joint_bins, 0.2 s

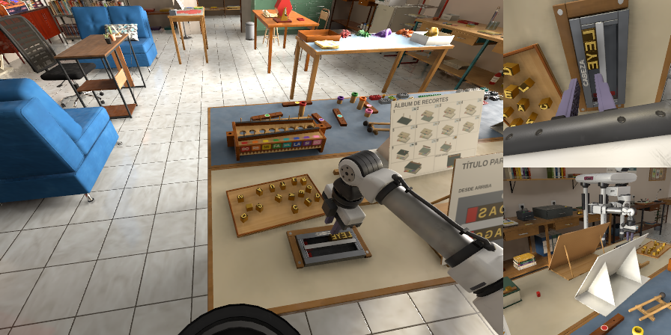R joints 104 91 -89 122 91 -90 -77, 542 -283 77, 1 0 -100, -100 -9 -1, 24. Torso joints 612. Base. Head -8 43. Camera 252 -12 608, 72 -10 -69, -14 -99 0

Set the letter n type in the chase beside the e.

109 131 134 122 134 124 114 56 127 128 128 128 128 128
